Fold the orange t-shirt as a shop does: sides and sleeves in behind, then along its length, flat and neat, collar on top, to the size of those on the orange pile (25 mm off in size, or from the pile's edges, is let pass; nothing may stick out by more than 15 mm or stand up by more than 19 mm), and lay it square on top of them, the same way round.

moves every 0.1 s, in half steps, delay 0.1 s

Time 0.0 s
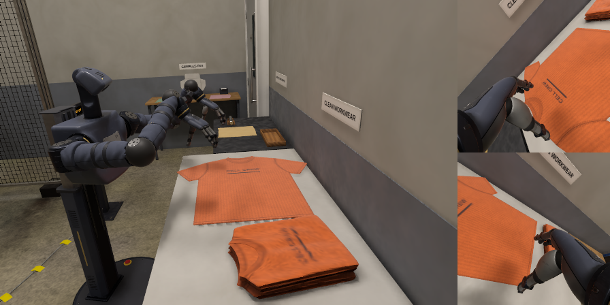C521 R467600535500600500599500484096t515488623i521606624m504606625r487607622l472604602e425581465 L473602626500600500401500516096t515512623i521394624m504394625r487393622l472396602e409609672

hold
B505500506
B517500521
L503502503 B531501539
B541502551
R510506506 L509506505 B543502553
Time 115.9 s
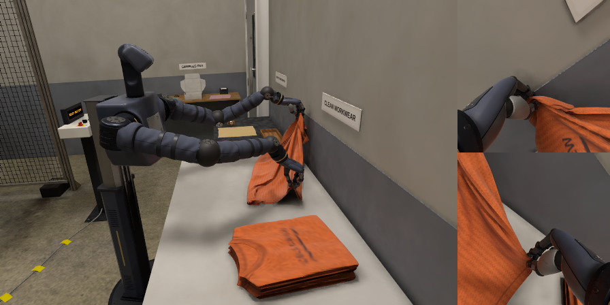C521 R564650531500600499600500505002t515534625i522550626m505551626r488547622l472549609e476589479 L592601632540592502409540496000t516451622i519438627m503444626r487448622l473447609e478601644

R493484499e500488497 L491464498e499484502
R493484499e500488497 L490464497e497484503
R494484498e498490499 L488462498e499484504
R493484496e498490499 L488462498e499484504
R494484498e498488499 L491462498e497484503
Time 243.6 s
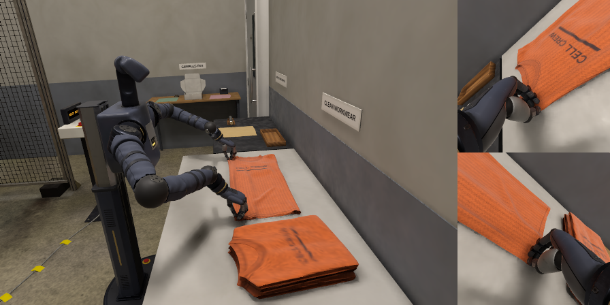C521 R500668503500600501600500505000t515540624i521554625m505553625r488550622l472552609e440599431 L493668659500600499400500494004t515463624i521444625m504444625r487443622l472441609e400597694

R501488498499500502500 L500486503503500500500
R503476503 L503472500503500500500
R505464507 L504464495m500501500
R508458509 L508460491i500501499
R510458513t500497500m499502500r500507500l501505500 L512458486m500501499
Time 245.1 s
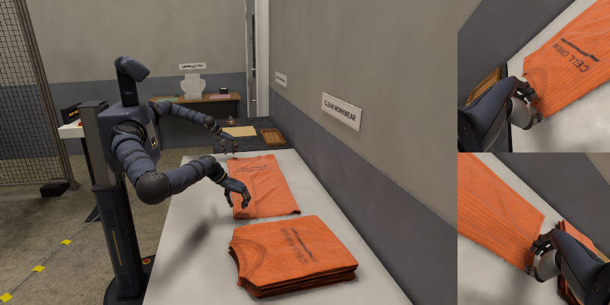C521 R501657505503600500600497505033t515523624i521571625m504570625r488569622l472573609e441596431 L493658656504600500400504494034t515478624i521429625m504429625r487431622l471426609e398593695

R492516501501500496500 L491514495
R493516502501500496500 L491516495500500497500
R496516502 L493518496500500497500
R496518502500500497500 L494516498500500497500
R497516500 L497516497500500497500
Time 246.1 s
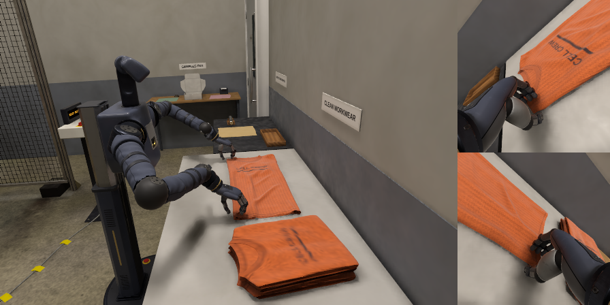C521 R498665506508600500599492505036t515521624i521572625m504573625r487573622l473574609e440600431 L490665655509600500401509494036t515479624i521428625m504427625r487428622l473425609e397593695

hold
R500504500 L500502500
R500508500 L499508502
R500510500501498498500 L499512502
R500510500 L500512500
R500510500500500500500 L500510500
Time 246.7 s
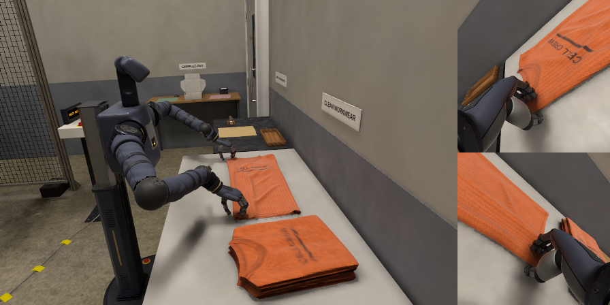C521 R498666506509600501599491506036t515521624i521572625m504573625r487573622l473574609e440601431 L490666655509600500401509494036t515479624i521428625m504427625r487428622l473425609e397594695

R500510500 L500508500
R500508500 L500506500
R500506500 L500506500
R500506500 L500506500
R500500500 L500500500
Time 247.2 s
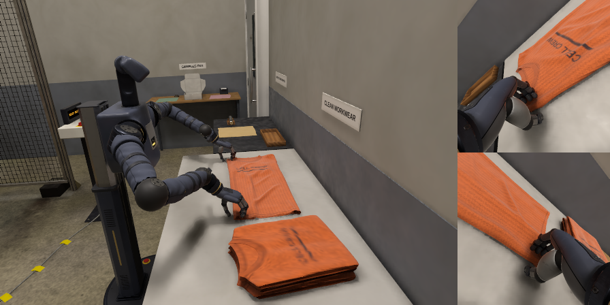C521 R498668506509600501599491506036t515522624i521572625m504573625r487573622l473574609e440602431 L490668655509600500401509494036t515478624i521428625m504427625r487428622l473425609e397595695

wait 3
Lt501500500
hold
hold
R500502500 L500502500
R500504500 L500504500
R500506500 L500506500
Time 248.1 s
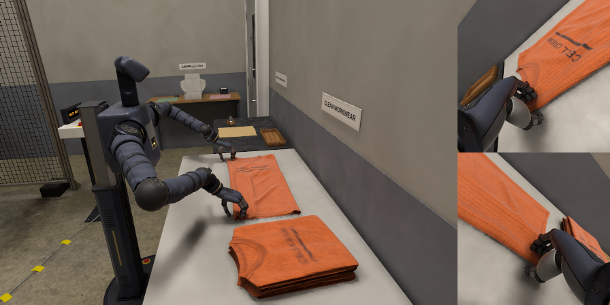C521 R498668506509600501599491506036t515521624i521572625m504573625r487573622l473574609e440602431 L490668655509600500401509494036t515479624i521428625m504427625r487428622l473425609e397595695

hold
hold
L503508500
R501508498t501499501
Rm500500501
Lt500500501
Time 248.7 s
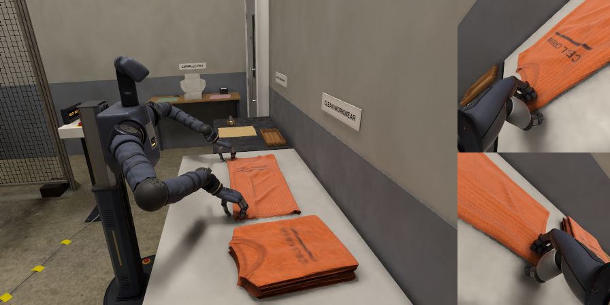C521 R498668506509600501599491506036t515522624i521572625m504573625r487573622l473574609e440602431 L490668655509600500401509494036t515479624i521428625m504427625r487428622l473425609e397595695

R503508500
Rt501498500
hold
Rt500502500i500498500m500497499r500497500l500498500 Lt500497500i500502500m500502500r500503500l500501500
R503506500t500505500i500496500m500494500r500495500l500496500 L502508501t500494499i500504500m500504500r500505500l500504500
R504506501i500496500r500495500 L504508501i500504500m500504500r500505500
R507506501t500505500i500496500m500495500r500495500l500496500 L507508501i500504500m500504500r500505500l500504500
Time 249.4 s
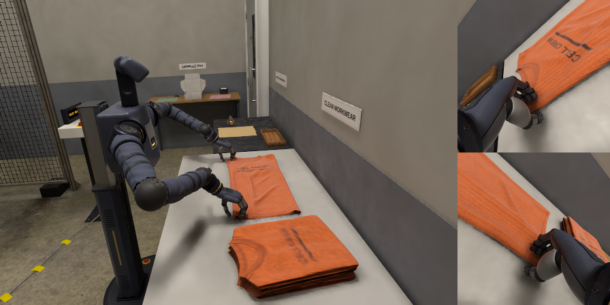C521 R498668506509600501599491506032t515523625i521570625m504569625r487569622l473572609e440602431 L490668655508600500401508494032t515477624i521430625m504430625r487431622l473427610e397595695

R508506499t500505500i500496500m500494500r500495500l500495500 L509506502t500496500i500504500m500504500r500505500l500505500
Rt500505500i500496500m500494500r500495500l500495500 L507506501i500504500m500504500r500505500l500505500
R506506500t500505500i500496500m500495500r500495500l500495500 L507506501t500502500i500504500m500504500r500505500l500505500
R507506501t500505500i500496500m500494500r500495500l500494500 L507506501i500504500m500504500r500505500l500506500
R507506501t500505500i500496500m500494500r500495500l500495500 L507506501i500504500m500504500r500505500l500506500
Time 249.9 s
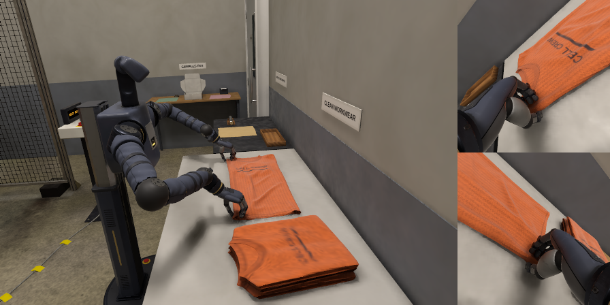C521 R500668506509600501599491506019t515529625i521563625m504562626r488562622l473565609e440602432 L491668655509600500401509494024t515475624i521436625m504436625r487438622l472434610e398596695

R506506500t500506500i500496500m500494500r500495500l500494500 L506508500i500504500m500504500r500505500l500506500
R506506500t500506500i500496501m500494500r500495500l500494500 L506508500i500504500m500504500r500506500l500506500
R506506500t500506500i500496501m500494500r500495500l500494500 L506508502i500504500m500504500r500506500l500506500
R504508501t500507500i500495500m500494500r500495500l500494500 L507508501i500505500m500504500r500506500l500506500
R504510501t499507499i500493499m500494499r500495500l500494500 L507508501i500505500m500504500r500506500l500506500
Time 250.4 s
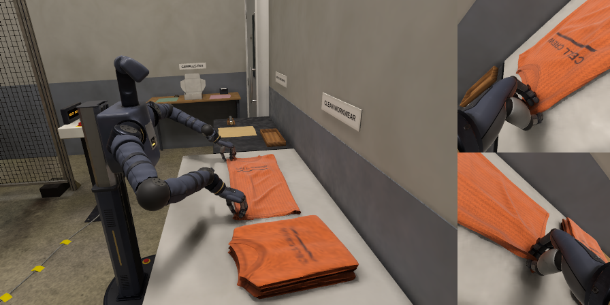C521 R501668506510600501599490506005t516536625i521557626m504554626r487554622l472555610e441602432 L493668655509600500401509494021t515478624i521442625m504442625r487447622l472444610e399598694

R506510500t499508499i500493499m500499499r500495500l500494500 L507508501i500505500m500504500r500505500l500506500
Rt499504499i500493499r500495500 Li500505500m500504500
Li500505500m500504500
R502508501t501515495i499493497m501496499 L500510500502500501500i500506499m500505500
Rt502526490i499488495m501493498 Lm500505500
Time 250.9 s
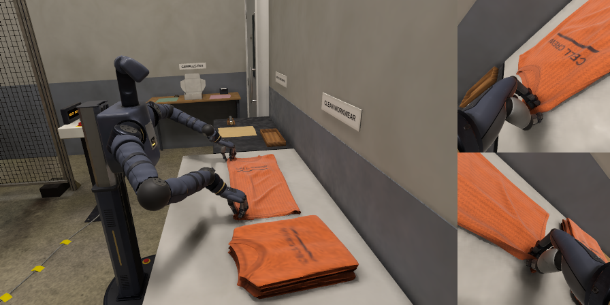C521 R502668506510600501599490506003t515536626i521553626m504553625r487548622l472549610e441602432 L494668655509600500401509494014t515477624i521448626m504447625r487453622l472451610e399598694

R500508500t504536484i498483492m501490496 L500510500i500504499m500505500
Lt501488499i499505498m500502499
Rt503535484 Lt502476494i499510495m500504497
Ri493485493m501490495 Lt503466489i498515493m500506496
Lt503471489m500507496
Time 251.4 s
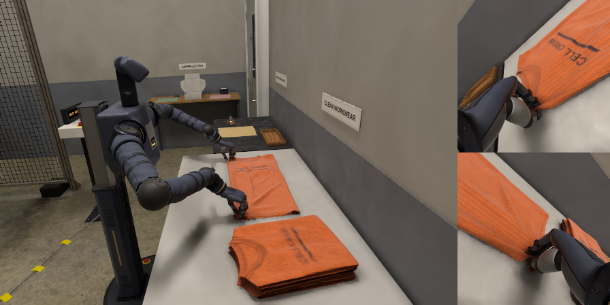C521 R502668506510600501599490506000t517537626i528551626m504552626r487547622l472549610e441602432 L494668655509600501401509494001t516470624i522455624m504452624r487453622l472451610e399599694

L501506498500500500500
R506498500 L504498501t503470489i498514493m501507497
R511488499 L510486503498500499500t503470488m502508497
R517478499500500500500 L516474503500500497500t503470488
R517470499500502497500 L517468501500500497500t503470488
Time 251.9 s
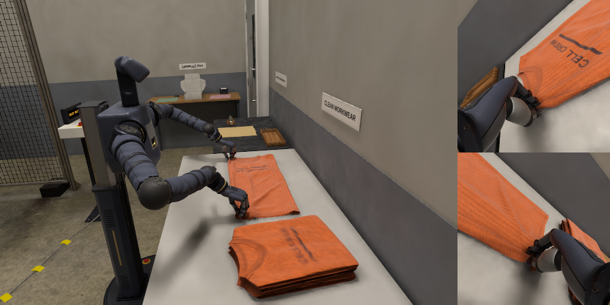C521 R504666506509600501599491506000t516541625i527550625m505552626r487547622l472549610e442601432 L495666656509600500401509494000t516468624i521453624m504454625r487453622l472451610e399598694

R520468498 L518468500500500497500
R523468501500500497500 L523466501501500496500
R526466501 L527464502
R528464500500500497500 L530464505500500497500
R533462502501500496500 L531464503501500496500
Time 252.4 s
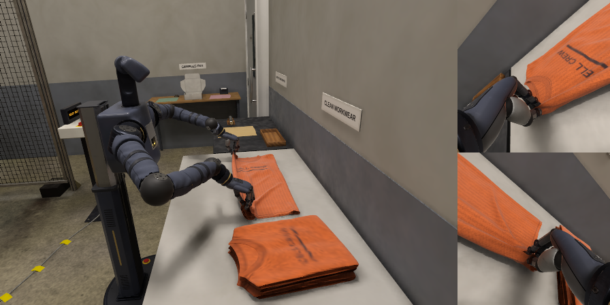C521 R510657506511599500599489505000t516541625i527550625m505553626r487547622l472549610e443598433 L502657656512599501401512494000t516468624i521453625m505453625r487453622l472451610e402598694

R536462501501500496500 L534462503501500496500
R537460503501500496500 L538460501500500494500
R540460502500500494500 L540460502500500494500
R541460501500500494500 L541460504
R544460501501500496500 L544460503501500496500
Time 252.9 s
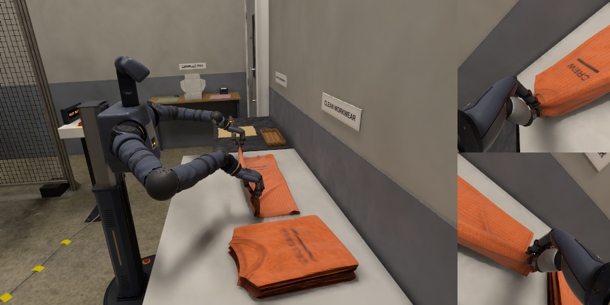C521 R521646507516599501599484505000t516541625i527550625m505553626r487547622l472549610e447595435 L512646657516599501402516494000t516468624i521453625m505453625r487453622l472451610e407601693

R543460502501500496500 L546460502501500496500
R543458502500500494500 L546460502501500496500
R544458501500500494500 L544458503500500494500
R546458502500500494500 L544458503501500493500
R543456502500500494500 L546454502
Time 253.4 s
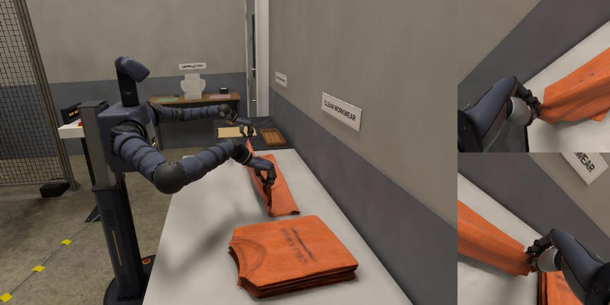C521 R533635507520598501598480505000t516541625i527550625m505553626r487547622l472549610e452592438 L525635658521598501402521494000t516468624i521453625m505453625r487453622l472451610e417605689

R543452502501500496500 L546452502501500496500
R544450501501500496500 L543452502500500494500
R543452502500500494500e520476517 L543452502500500494500
R543452502500500494500 L544452503502500494500
R543454502500500494500 L544454503502500494500
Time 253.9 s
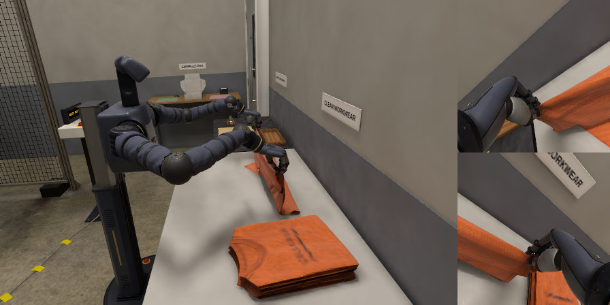C521 R545622508524597501597476505000t516541625i527550625m505553626r487547622l472549610e458587443 L538621658525597501403525495000t516468624i521453625m505453625r487453622l472451610e429605684

R543460502501500496500 L546458502500500494500
R543466502501500496500 L544464501500500494500
R540470502500500494500 L543470502
R538476501500500494500 L543476502501498496500e535482480
R540486502501500496500 L543486502501498496500e530486480
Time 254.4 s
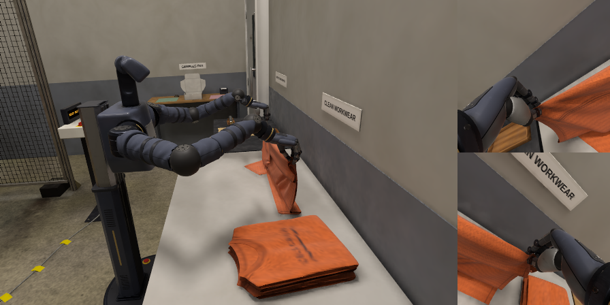C521 R557612509528596501596472505000t516541625i527550625m505553626r487547622l472549610e463583449 L550611659528596501404528495000t516468624i521453625m505453625r487453622l472451610e440603678

R540492502501500496500 L540492502500500494500
R538496501500500494500 L540496502500500494500
R536500501500500494500 L540498502501500496500
R533504502501500496500 L537504503501500496500
R533506502 L536504501
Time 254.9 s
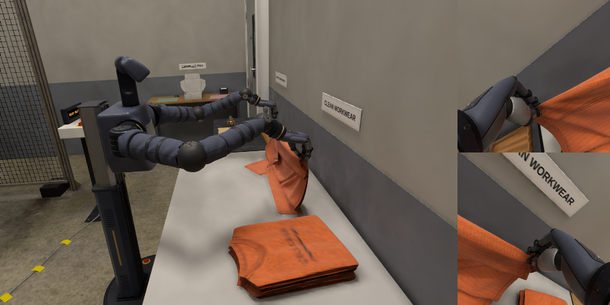C521 R568610509532595502595468506000t516541625i527550625m505553626r487547622l472549610e468583455 L562610660532595502405532495000t516468624i521453625m505453625r487453622l472451610e449600672

R530506502500500497500 L533506502501500496500
R526506501 L527506502
R514502499500500497500 L514502502
hold
hold
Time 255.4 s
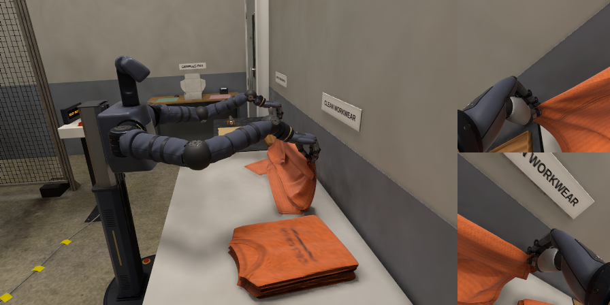C521 R575612510533594502594467506000t516541625i527550625m505553626r487547622l472549610e471584460 L569611660534594502406534495000t516468624i521453625m505453625r487453622l472451610e454600667

hold
hold
hold
R500500500 L500500500
hold
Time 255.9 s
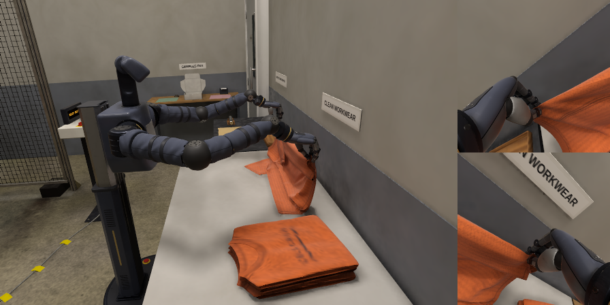C521 R575612509534594502594466506000t516541625i527550625m505553626r487547622l472549610e471584459 L569611660534594502406534495000t516468624i521453625m505453625r487453622l472451610e454600667

hold
hold
hold
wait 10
R497492500 L499492502
R496484499501500498500 L496482502
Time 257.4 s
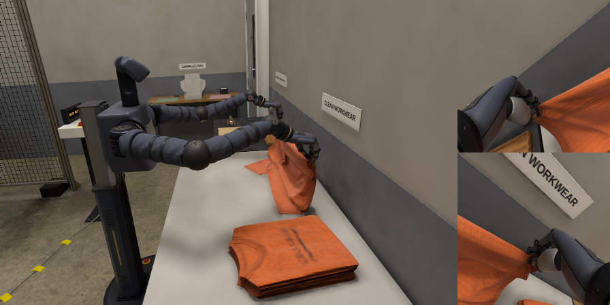C521 R575612510534594502594466506000t516541625i527550625m505553626r487547622l472549610e471584459 L569611660534594502406534495000t516468624i521453625m505453625r487453622l472451610e454600667

R494476498 L494476500
R494474498500502497500 L494474500500500497500
R494472498 L494470500
R494470498500500497500 L495470503500500497500
R494470498 L495472503
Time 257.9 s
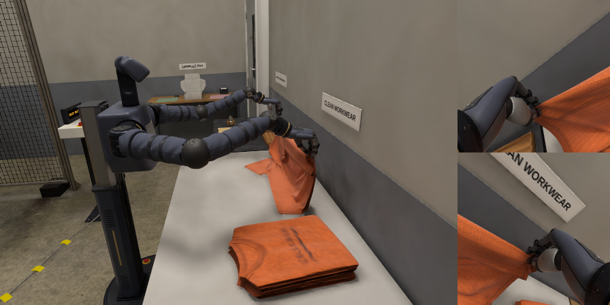C521 R574606509535594502593465505000t516541625i527550625m505553626r487547622l472549610e470582458 L568605660535593502407536495000t516468624i521453625m505453625r487453622l472451610e454598667

R494474498501500498500 L493474502
R494476498 L493476502500500497500
R496482499500500497500 L496480502
R497490500 L499488502
hold
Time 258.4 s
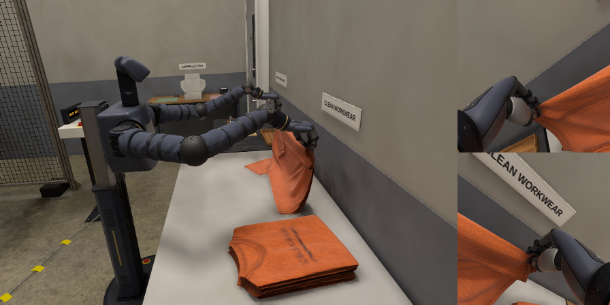C521 R572599509537593502593463505000t516541625i527550625m505553626r487547622l472549610e469579457 L566599661537593502407537495000t516468624i521453625m505453625r487453622l472451610e453596668

hold
hold
hold
R498498499 L497500500
L496500499
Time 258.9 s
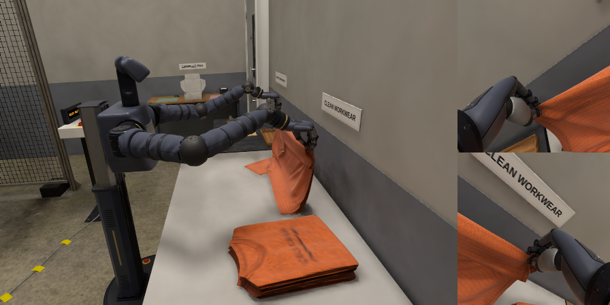C521 R572599509537593502593462505000t516541625i527550625m505553626r487547622l472549610e469579457 L567598661537593502407537495000t516468624i521453625m505453625r487453622l472451610e454595668

R498498499
hold
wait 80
L499494502
L499488502
L498482499501500498500
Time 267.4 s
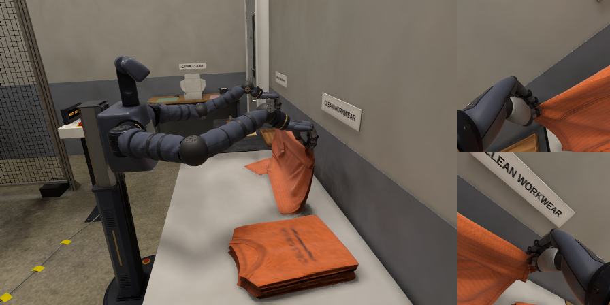C521 R572599509537593502593462505000t516541625i527550625m505553626r487547622l472549610e469579457 L566598661537593502407537495000t516468624i521453625m505453625r487453622l472451610e453595668

L498480499
L497480500
L497480500500498497500
L497482500
L499486502
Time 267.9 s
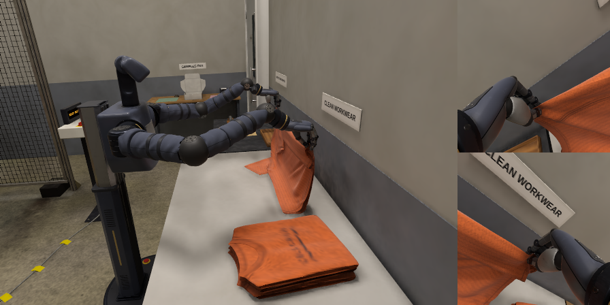C521 R572599509537593502593462505000t516541625i527550625m505553626r487547622l472549610e469579457 L566593661539592502408539494000t516468624i521453625m505453625r487453622l472451610e454593668

L499492502
hold
hold
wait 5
R503502500 L503506500
R507506498 L507514501
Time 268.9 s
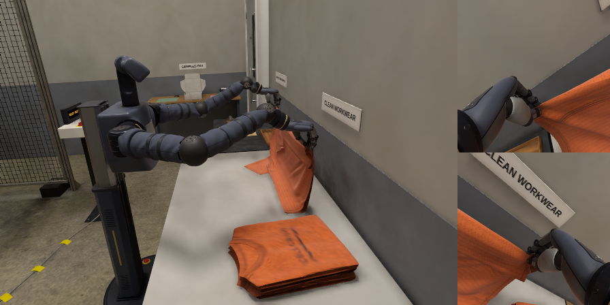C521 R572599509537593502593462505000t516541625i527550625m505553626r487547622l472549610e469579457 L566591661539592502408539494000t516468624i521453625m505453625r487453622l472451610e454593668

R511510499 L512520502
R514512499 L514522502501502498500
R514514499500500497500 L516524500
R514512502 L514526502
R516512500500500497500 L514526502
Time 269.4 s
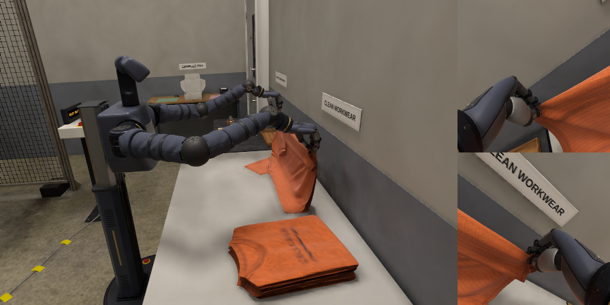C521 R575602509538592502592462505000t516541625i527551625m505553626r487547622l472549610e470581459 L569597661539592503408539495000t516468624i521453625m505453625r487453622l472451610e455595667

R514514499 L514526502498500499500
R514514499 L514526502500500497500
R514510499500500497500 L513524500
R511508499 L512520502
R507508498 L509516502
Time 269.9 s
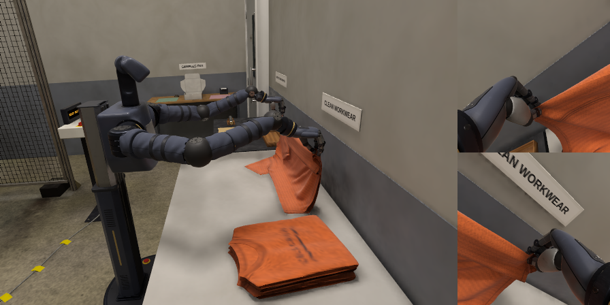C521 R580605509540592502592460505000t516541625i527551625m505553626r487547622l472549610e472582461 L573604662540591502409540495000t516468624i521453625m505453625r487453622l472451610e457597664

R498510499 L497514500
R490512499502500501500 L487514500500500503500
R483514499500500503500 L482514500
R480516499499500504500 L480514499499500504500
R479518498500500506500 L477518499e482508519
